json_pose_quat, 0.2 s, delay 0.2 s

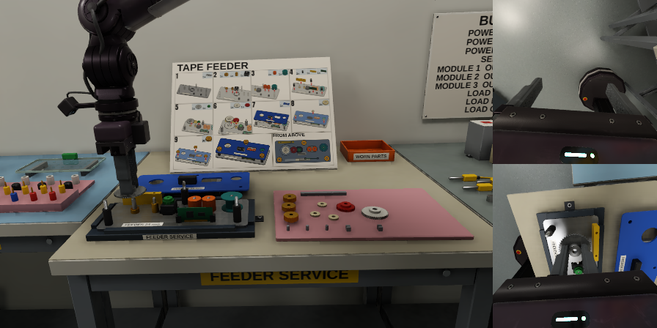R 557 -45 74, 0 0 -100, 64 -77 0, 21. L 486 357 157, 0 0 -100, 0 -100 0, 110. Base. Camera -14 278 307, 63 -71 -31, -76 -65 -4
{"right": {"position": [0.557, -0.045, 0.074], "rotation": [0.000, 0.940, 0.341, -0.002], "gripper": 0.021}, "left": {"position": [0.486, 0.357, 0.157], "rotation": [0.001, 1.000, 0.000, -0.001], "gripper": 0.110}, "base": [0.000, 0.000, 0.000]}

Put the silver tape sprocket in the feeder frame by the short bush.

{"right": {"position": [0.558, -0.047, 0.073], "rotation": [-0.001, 0.940, 0.340, 0.000], "gripper": 0.000}, "left": {"position": [0.486, 0.355, 0.158]}}
